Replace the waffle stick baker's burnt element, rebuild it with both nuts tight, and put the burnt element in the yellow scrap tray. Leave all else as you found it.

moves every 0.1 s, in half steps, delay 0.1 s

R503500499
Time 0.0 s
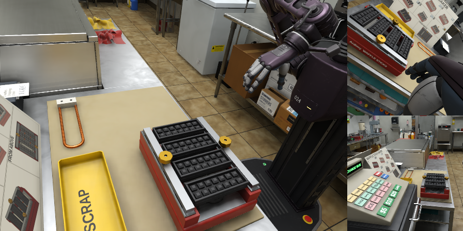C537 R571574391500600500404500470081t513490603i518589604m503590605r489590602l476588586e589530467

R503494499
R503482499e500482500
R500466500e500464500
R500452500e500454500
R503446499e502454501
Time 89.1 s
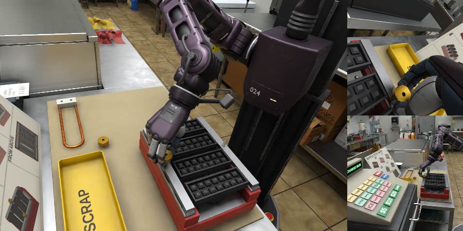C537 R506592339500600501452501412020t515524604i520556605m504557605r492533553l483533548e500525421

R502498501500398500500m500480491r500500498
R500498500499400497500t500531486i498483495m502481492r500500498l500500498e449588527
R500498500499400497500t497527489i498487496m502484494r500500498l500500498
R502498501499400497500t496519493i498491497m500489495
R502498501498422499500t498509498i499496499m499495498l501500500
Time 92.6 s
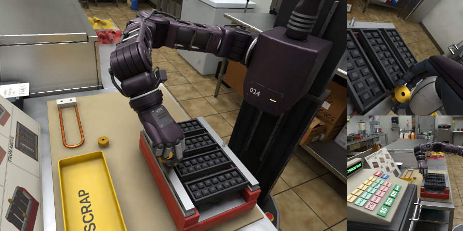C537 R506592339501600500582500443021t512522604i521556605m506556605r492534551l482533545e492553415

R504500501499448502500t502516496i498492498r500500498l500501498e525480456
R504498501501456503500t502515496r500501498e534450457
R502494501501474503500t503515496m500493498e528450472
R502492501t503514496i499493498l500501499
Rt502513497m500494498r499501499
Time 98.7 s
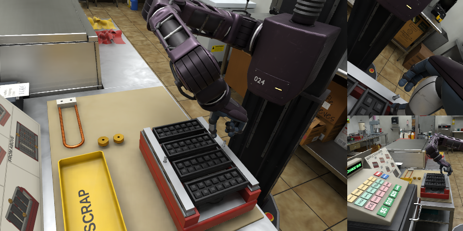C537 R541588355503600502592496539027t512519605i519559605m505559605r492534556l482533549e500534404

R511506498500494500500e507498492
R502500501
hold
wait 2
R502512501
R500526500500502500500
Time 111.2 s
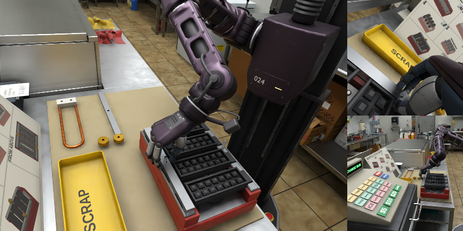C537 R506597339497600499409497459014t513525604i520552605m505552605r492534554l482533549e505522405

R502488501r500500498l501500498
R502476501r500500498
R503468499r500500498l500500498
R503466499
R504470501r500500498l500500498e507480509
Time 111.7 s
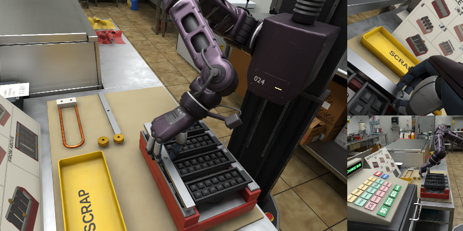C537 R506592339497600499409497459013t513526604i520551606m505552605r492533551l483533546e505519407

R504480501
hold
Rr500501498l500501499
hold
hold
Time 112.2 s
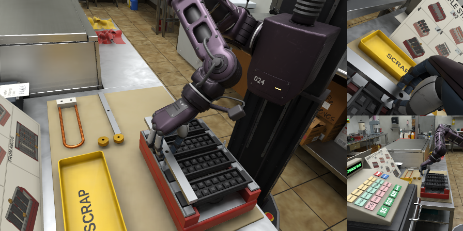C537 R506589339497600499409497459013t513525604i520551606m505552605r492534548l482534544e506517407

R494484517
R483472538
R468470567
R457480589e467482592
R451490599e464490604
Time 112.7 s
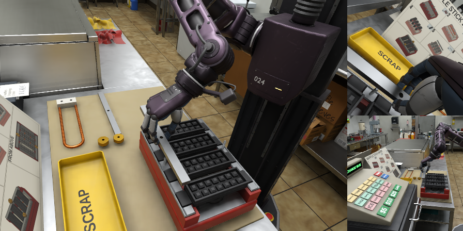C537 R500585351497600499409496459013t513525604i520551606m505552605r492534548l482534544e501514420

R451498599498502499500e465502607
R450504601e468512612
R452510602e473520614
R453514600e479530614
R454520598
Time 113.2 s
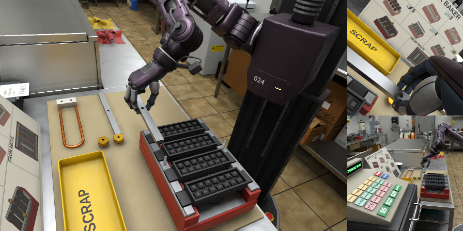C537 R489586374497600497409496459013t513525604i520551606m505552605r492534548l482534544e495516443

R452526595e484568620
R453534593e488590624
R456542592500500500500e501608620
R457550589e514614613
R461562579500502500500e523608597
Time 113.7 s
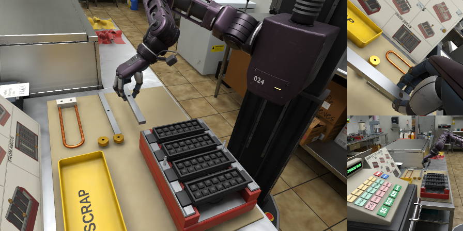C537 R476596400498600497409496459013t513525604i520551606m505552605r492534548l482534544e493540478

R464574570e529586575
R476578551e522556547
R487572529e512534524
R496554511e502518507
R499536502t501510498i499494498m500495499r500501499l500501499e496508499
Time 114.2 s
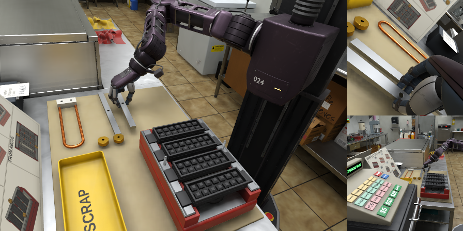C537 R470614412498600497409497460013t513525604i520551606m505552605r492534548l482534544e497554489

R503516499t500503499i499498499m500498499r500501500l500501500e497502497
R503508499t500499500i500501500m500501500r500499500l500500501e498500499
Rt500497500i500504500m500503500r500499500l500499501e500500500
Rt500495500i500505500m500505500l500499500
Rt500492500i500508499m500507499r500500503l501499502
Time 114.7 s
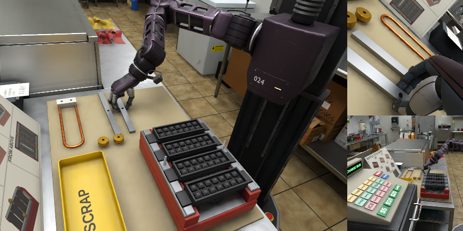C537 R470616412498600497409497460017t512524604i520554606m505554605r492534548l482534544e497554488

Rt500492500i500506500m500505500l501499503
Rt500492500i500503500r500500506
R503488497500498500500t500493500
R506470496500496500500t500495501l500500501
R520452482499482502500t500488500i500511500m500512500r500500502l500500501
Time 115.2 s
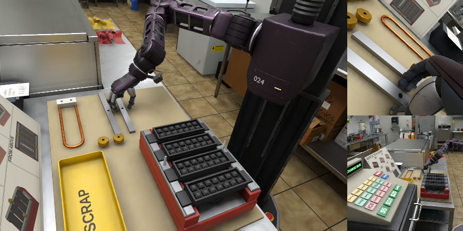C537 R471613412498600497409497459033t512514604i520560605m505560605r492534554l482533547e497554489

R540446462499462502500t500493500l500500501
R558444443499442504500l500500501
R566450435499434504500l500500501
R569456432496430505500l500500501
R571460433497430503500l500500502
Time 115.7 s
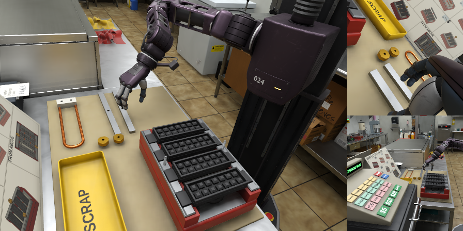C537 R484601398497600494438493422051t512507604i520571605m505571605r492534555l482533549e496551486

R571462433495428502500
R571464433495428502500
R571468433496428500500
R569470432496430500500
R570474430494430500500e479464432
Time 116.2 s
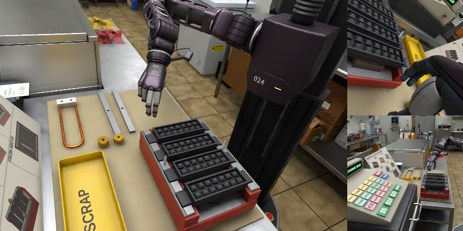C537 R501592382500599490494490401051t512507604i520571605m505571605r492534555l482533550e491544475

R570480430494430500500
R560488439494438498500
R545502455496454499500
R530508471496470499500
hold
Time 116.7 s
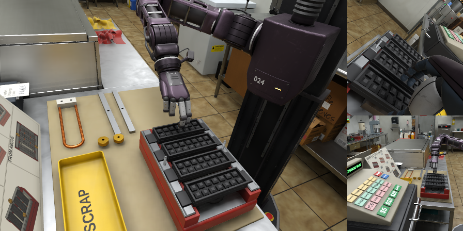C537 R514590369505599487540486409051t512507604i520571605m505572605r492534555l482533550e487540458

hold
R502500501500500500500
hold
hold
R503514499
R503530497
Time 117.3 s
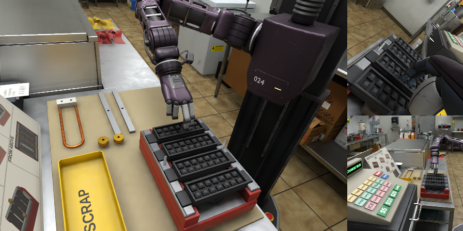C537 R514591368506599487541486410051t512507604i520571605m505572605r492534555l482533550e486541458

R503534497
R501526498
R502514501
R502506501
Rm501501500
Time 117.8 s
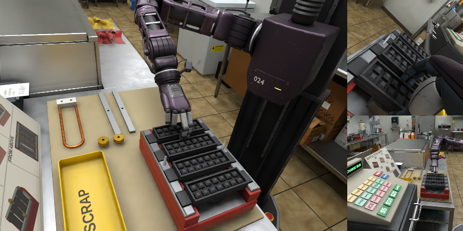C537 R514597368506599487541486410051t512507604i520571605m505570605r492534555l482533550e486544457

Rt500506500i500495500m501495500
hold
Rt500506500i500495500
Rt500505500i500495500m500501500
Rt501507500m500497500
Rt502522495i499489498m499489497r500501498l500500498
Rt504536488i498481496m499481494r500500497l501500498
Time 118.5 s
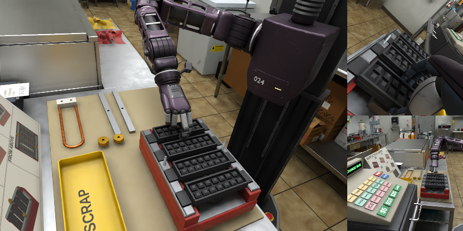C537 R514597368506599487541486410040t512514604i520566606m506567605r492534555l482533550e486544457

Rt504539485i498479495m499480493
Rt504539484i498477494m499478493r500500498l501500498
R503496499t504539484r500500498
R503490499r500500498l500500498
R503482499r500500498l500500498
R503474499
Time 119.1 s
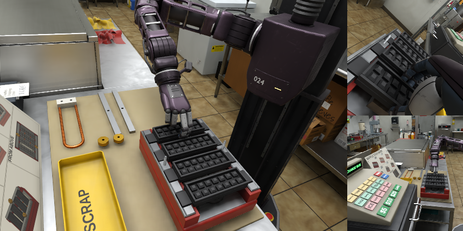C537 R514597368506599487541486410038t512515604i520565605m505565605r492534551l483533547e486543457

R503480499t505540483r499500498l500500498
R503488499
hold
Rt504540483r500501499l500501499
hold
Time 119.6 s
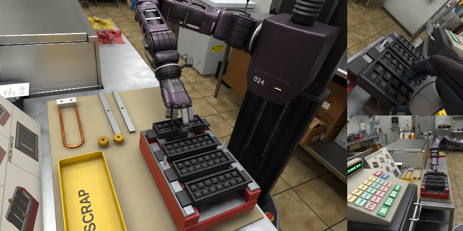C537 R514593368506599487541486410038t513515604i520565605m505565605r492534548l482533544e486542457

R499494513
R494484536502500501500e508498542
R486486565r500501499l500501499e514506574
R480500591e523524595
R478530596502498501500e528540599
R481562587e530542582
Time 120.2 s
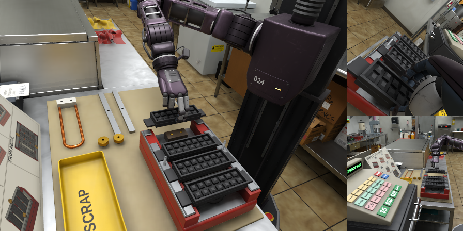C537 R511592382505599487541486410038t512515604i520565605m505565605r492535547l482535543e491546475

R486584563
R493590536502500501500
R498578516
R500554504
R502530501t501522495i499489498m500489497
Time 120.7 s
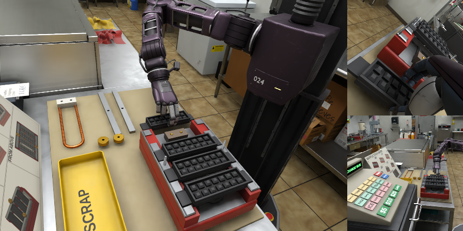C537 R508612394505599489542487410038t512515604i520565605m505565605r492535547l482535543e493553482

R503512499t500499500i500499500m500499500
R503502499t500498500i500502500m500502500
Rt500497500i500504500m500504500
Rt500491499i500509500m500509500r500500501l500500501
Rm500508500r500498503l501498502
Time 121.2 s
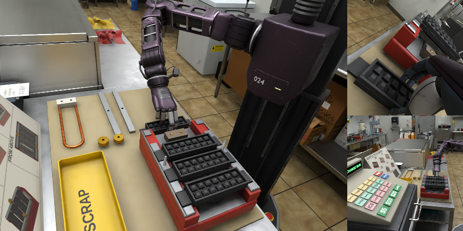C537 R508615394505599489542488410043t512511605i520567605m505567605r492535547l482535543e493554481

Rt500496500i500502500m500502500r500499505l501498505
Rt500501500l500499503
Rr500500502l500500502
R503488499t501502500r500500502l500500501
R503468499l500500501
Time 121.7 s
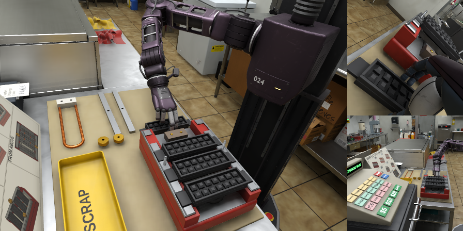C537 R508615394505599489542488410053t512506604i520572605m505572605r492534552l482533547e493554481

R507444488r500500502l500500501
R512428468t500501500r500500502l500500501
R520426443l500500501
R525434424500500500500r500500502l500500501
R530446411r500500501l501500501e473454410
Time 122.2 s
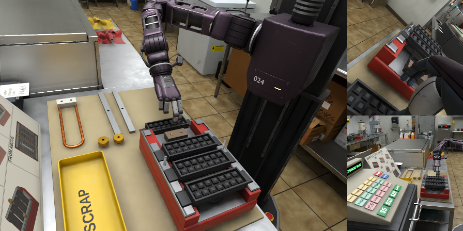C537 R511600386505599489542488410052t513507604i520572605m505572605r492534555l482533549e490548474

R533454403498500499500l501500501e478450401
R534464400
R535474398498502499500
R532486407
R525500430
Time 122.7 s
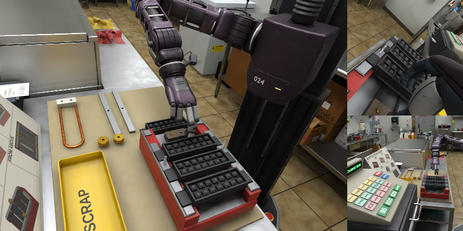C537 R518590362505599489541487410052t513507604i520572605m505572605r492534556l482533550e486538447

R516506459
R508504484
R503500497498500499500
R502500501498500499500
hold
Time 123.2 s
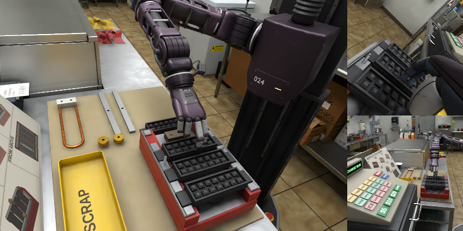C537 R521591354506599488541487410052t513507604i520572605m505572605r492534556l482533550e486538441

R502502501
R503514499
R503526499e499504497
R503530499
R502526501
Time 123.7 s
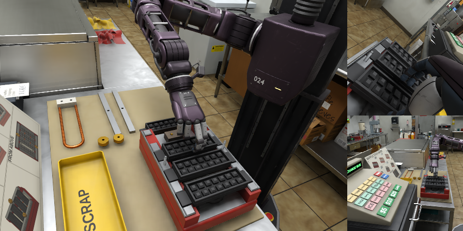C537 R521594354506599487541486410052t513507604i520572605m505572605r492534556l482533550e486539441

R502516501
hold
hold
Rt500506500i499495500m500496500
Rm500495500
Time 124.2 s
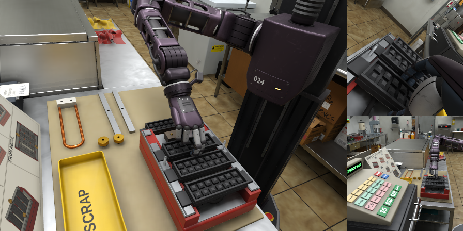C537 R521597354506599487541486410049t513508604i520571606m505569605r492534556l482533550e486540441

Rt500506500i500495500
Rt500505500i500495500m500502500
Rt500499500i500495500
Rt500507499i500496499m500496499
Rt502523495i499489498m500488497r500500498l500500499
Rt503537488i498482496m500481495l500500498
Rt504540485i498480495m500481494r500500497
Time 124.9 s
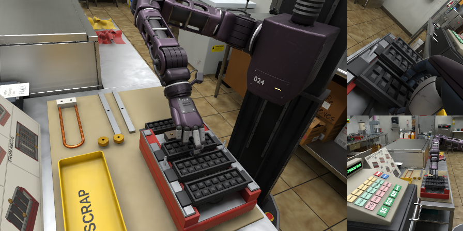C537 R521597354506599487541486410039t513513604i520565605m505566604r492534555l482533549e486540440

R503496499t504540485i498479495m499480494l501500498
R503490499t504540484i498478494r500500498l501500498
R503480499r500500498
R503474499r500500498l500500498
R504480500
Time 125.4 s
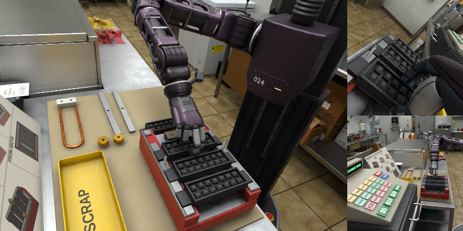C537 R520595354506599488541486410038t513514604i520565605m504565605r492534551l483533546e486539441

R504488500r500500498l500500498
hold
hold
R502498501r500501498l500501499
R498494510
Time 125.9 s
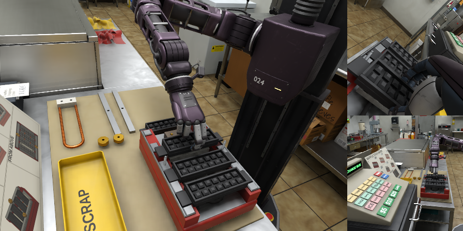C537 R521593354506599487541486410038t513514604i520565605m504565605r492534549l482533544e486538441

R491486529
R482482553
R473486580r499501499l500501499
R467496597501498503500e507518610
R467502603e515524615
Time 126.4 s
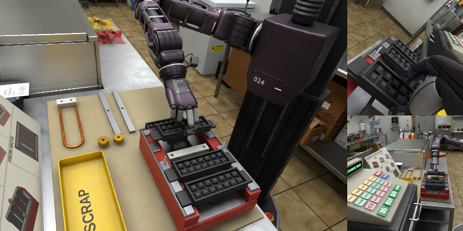C537 R516591366506599487541486410038t513514604i520565605m504565605r492535547l482535543e486540453

R467510603e524534616
R466516600e532540607
R466524600
R466530598504498501500
R468542595
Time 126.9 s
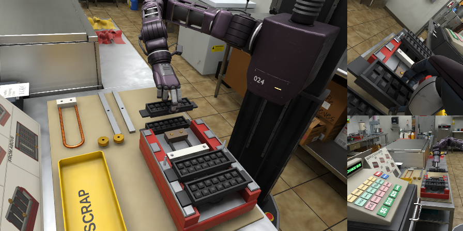C537 R507595392505599487542486410038t513514604i520565605m504565605r491535547l482535543e493548481

R471554585
R476566568
R485570545
R492562525
R497542507
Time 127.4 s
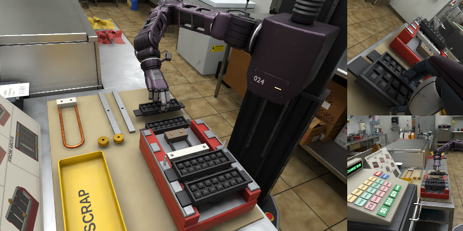C537 R501611410505599488542488410038t513514604i520564605m504565605r491535547l482535543e503557497

R500524500t501522495i499489499m500490498
R501510498t501500500i500499500m500499500
R503502499t500498500i500502500m500502500
Rt500496500i500504500m500504500
Rt500491499i500509500m500508500r500500501l500499501
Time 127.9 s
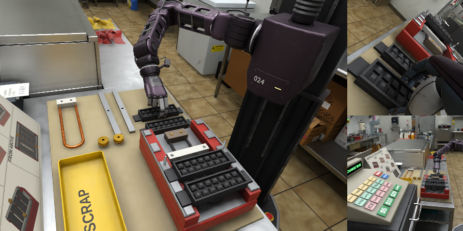C537 R501615410504599489542488410044t513511605i520567605m504567605r491535547l482535543e503557496

Rt500493499r500498503l500498504
Rt500497500i500502500m501502500r500499505l500499503
Rt500501500l501498503
Rt500503501r500500502l501499504
R501500498r500500502
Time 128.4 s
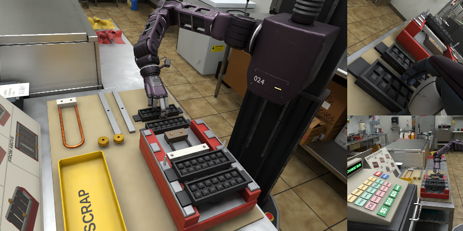C537 R501615410504599489542488410053t513506604i520572606m505571605r491534552l482532547e503557496

hold
Rr500500502
R501500498r500500502l500500501
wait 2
R503480499r500500501
R504462495
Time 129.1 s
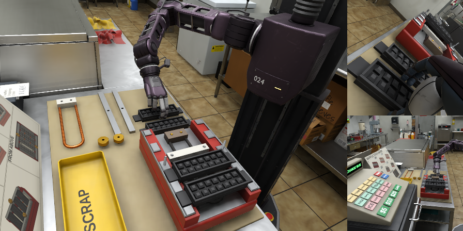C537 R501615410504599489542488410051t513507605i520572606m505571605r492534555l482532550e503557496

R509454476
R519458456
R527458429
R534460412e455470429
R539464404e450464414
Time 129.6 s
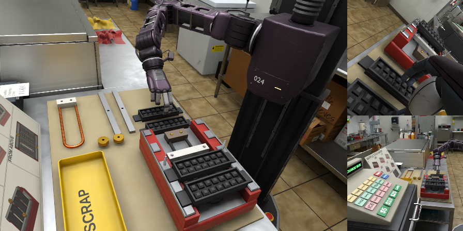C537 R505604400504599489542488410051t513507605i520572606m505571605r492534555l482532550e496553487

R539466404498502499500e457458406
R540470402
R538472401
R541474400498500499500
R541474400
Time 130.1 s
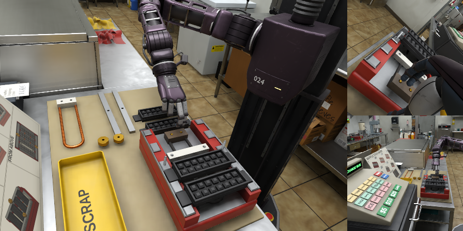C537 R514596375505599489542488410051t513507605i520572606m505571605r492534556l482532550e487543461

R540476402e495464395
R540478402498502499500e504464394
R540482402
R539486406
R530494422496500499500
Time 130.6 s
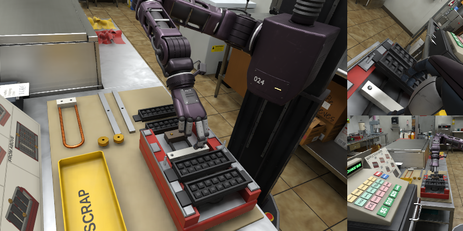C537 R523591350505599489541487410051t513507605i520572606m505571605r492534556l482532550e488535434

R522502444
R512504470
hold
hold
hold
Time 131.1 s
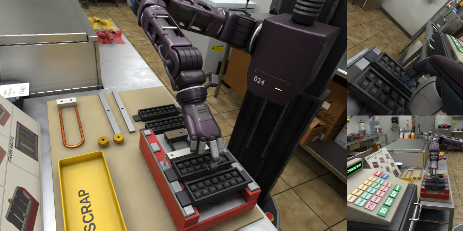C537 R527591340506599487541486410051t513507605i520572606m505571605r492534556l482532550e489536426

hold
R504514500
R504528500
R504532501e500506494
R502524501e500504496
